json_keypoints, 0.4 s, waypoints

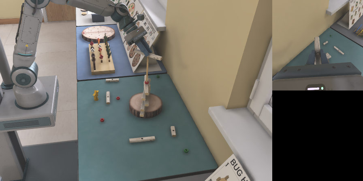R 640 -62 338, 53 -47 -71, -66 -75 1, 18. Camera 384 -1112 910, 15 79 -59, 98 -18 2
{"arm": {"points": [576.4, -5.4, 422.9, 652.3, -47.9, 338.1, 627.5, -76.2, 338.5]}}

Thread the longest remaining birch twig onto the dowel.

{"arm": {"points": [576.9, -5.3, 340.7, 651.0, -49.8, 255.9, 629.8, -74.0, 256.3]}}
